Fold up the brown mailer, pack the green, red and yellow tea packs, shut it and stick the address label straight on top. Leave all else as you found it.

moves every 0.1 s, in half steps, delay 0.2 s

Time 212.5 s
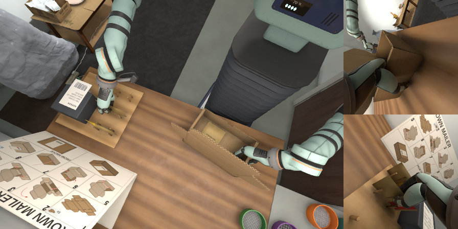C570 R438649311484598507462500408005t513529604i517546605m503547604e473589398 L561664264479593469583500445006t512470603i517453603m503450604e649637298

R530410499498488499500
R564410502496474498500m501498500
R604438503493458497500
R636472505491444496500
R650490507491438496500
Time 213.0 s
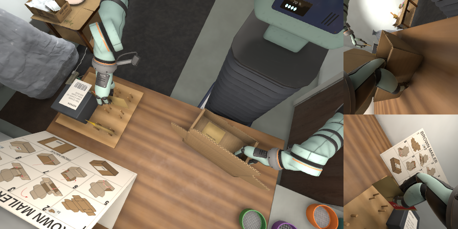C570 R448628311483599502475498403005t512529604i517546605m503548605e471578404 L561664264479593469583500445006t512470603i517453603m503450604e649637298

R651492505491438494500
R651492501491436494500
R650496492491436494500
R646504469491436494500
R637510443491438494500
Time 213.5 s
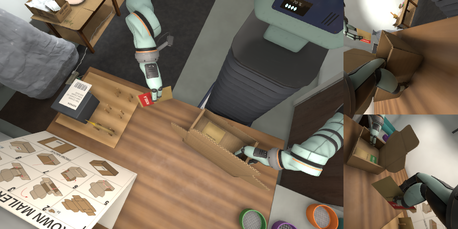C570 R488625312489598485531489406005t512529604i517546605m504548605e472575411 L562664264479592468583500445006t512470603i517453603m503450604e649637298

R630514425490448492500
R623518414489460491500
R620520406489466491500
R613526408489470491500
R594554424487476488500
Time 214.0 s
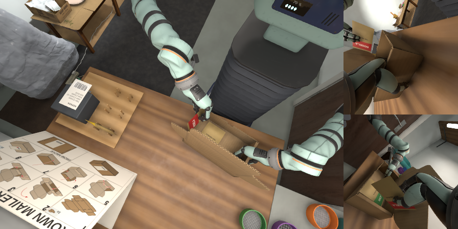C570 R524629294504597474570479431005t512529604i517546605m504548605e474592389 L561664264479593468583500445006t512470603i517453603m503450604e649637298

R570582444486486486500
R543588468487494488500
R520580487489498489500
R508556497491500490500
R500532500494502493500t502507498i500495498m500498499
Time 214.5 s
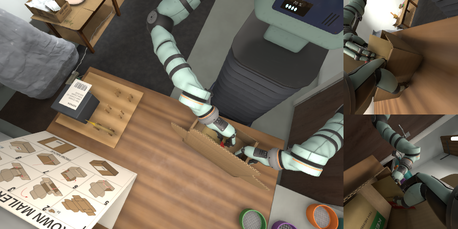C570 R543647279518592466577465446005t512529604i517546605m504548605e488610371 L562664264479593469583501445006t512470603i517452603m503450604e649637298

R498514499497502497500t501502499i500498499m500499499
Rt500499500i500501500m500501500
Rt500499500i500501500m500502500
R500498500t500499500i500502500m500503500
Rt500498500i500502500m500503500
